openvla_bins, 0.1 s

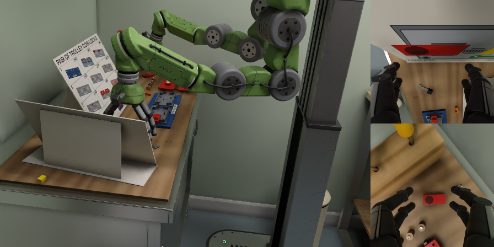R -189 -289 1969, -34 74 58, 67 -25 70, 76, tips 18 -46 147, 18 46 146, -18 46 147, -18 -46 146. L -169 19 1168, -6 91 41, -96 -17 23, 126, tips 18 74 147, 18 -74 147, -18 -74 147, -18 74 147. Base. Camera 621, 6 -91 -41

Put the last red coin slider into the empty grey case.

128 128 129 129 127 127 154 128 128 128 128 128 128 128 128 128 128 128 128 128 128 128 128 128 128 255 128 128 128 128 128 128 128 128 128 128 128 128 128 128 128
